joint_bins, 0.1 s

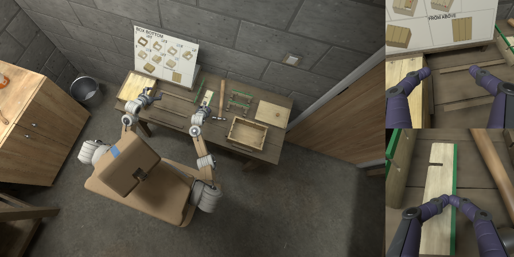R joints 32 -8 -39 64 28 -56 105, 588 -90 18, 71 -1 -71, -2 -100 0, 0, tips 0 -7 146, 0 4 146. L joints 12 -8 2 121 -10 -77 89, 519 226 166, 81 -12 -57, -14 -99 0, 59, tips 0 38 146, 0 -38 146. Torso joints 528. Base. Camera -4 -227 1385, 29 12 -95, 35 -94 -1

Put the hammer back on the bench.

126 129 126 132 131 126 127 0 128 129 127 128 127 127 128 128 128 128 128 128 128 121 128 128 128 128 128 128 128 128 128 128
